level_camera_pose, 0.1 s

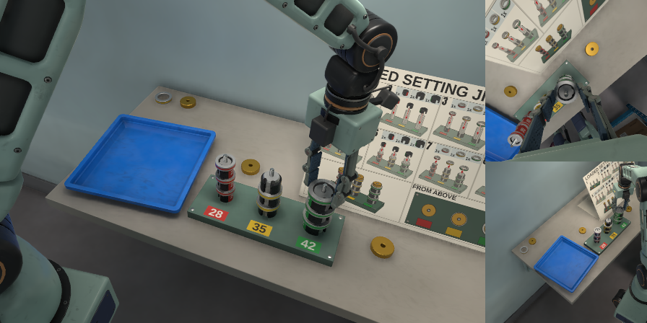R 160 512 470, 1 100 0, 61 0 -79, 53. Base. Camera 653, 2 70 72, 100 -2 0
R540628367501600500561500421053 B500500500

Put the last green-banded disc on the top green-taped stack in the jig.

R540628367501600500561500421064
